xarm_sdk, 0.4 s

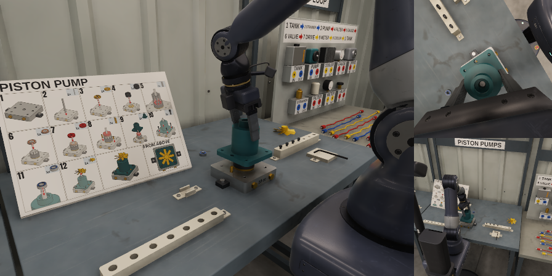R 406 7 133, -8 -24 -97, -96 29 0, 72. Base. Camera -19 519 352, 70 -62 -34, -66 -75 1
arm.set_servo_cartesian([405.7, 6.8, 132.9, 179.8, -14.7, -106.8])
arm.set_gripper_position(553)
base.move(0.0, 0.0, 0.0)

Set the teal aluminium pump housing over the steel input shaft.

arm.set_servo_cartesian([405.8, 7.5, 108.7, 179.8, -14.8, -106.8])
arm.set_gripper_position(480)
base.move(0.0, 0.1, 0.0)
